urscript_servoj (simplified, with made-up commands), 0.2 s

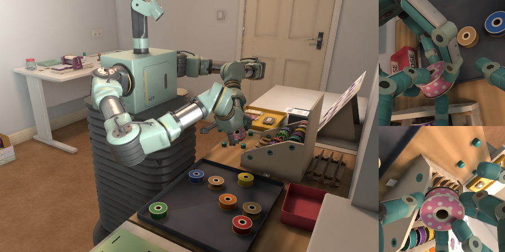R joints 75 37 -64 107 125 -81 -18, 473 -21 168, -2 70 -71, -28 68 68, 48, tips 0 -32 146, 28 17 146, -28 16 146. L joints 84 40 -79 133 80 -69 130, 451 1 176, 40 -64 -66, -92 -29 -27, 52, tips 0 53 147, 21 -12 147, -21 -12 147. Torso joints 232. Base. Camera 862 -910 594, -51 77 -39, 83 55 1
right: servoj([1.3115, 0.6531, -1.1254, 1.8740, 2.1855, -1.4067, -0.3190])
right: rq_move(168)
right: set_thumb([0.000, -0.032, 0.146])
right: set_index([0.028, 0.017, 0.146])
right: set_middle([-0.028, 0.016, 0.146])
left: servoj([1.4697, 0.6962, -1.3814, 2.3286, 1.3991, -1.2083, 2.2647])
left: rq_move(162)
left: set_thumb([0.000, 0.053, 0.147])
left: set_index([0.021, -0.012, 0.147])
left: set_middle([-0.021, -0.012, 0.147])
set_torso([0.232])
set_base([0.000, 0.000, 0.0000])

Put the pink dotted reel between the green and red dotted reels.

right: servoj([1.3109, 0.6526, -1.1253, 1.8742, 2.1841, -1.4060, -0.3189])
right: rq_move(195)
right: set_thumb([0.000, -0.020, 0.143])
right: set_index([0.014, 0.008, 0.142])
right: set_middle([-0.015, 0.008, 0.142])
left: rq_move(170)
left: set_index([0.018, -0.010, 0.148])
left: set_middle([-0.018, -0.010, 0.148])
set_base([0.000, 0.000, 0.0002])
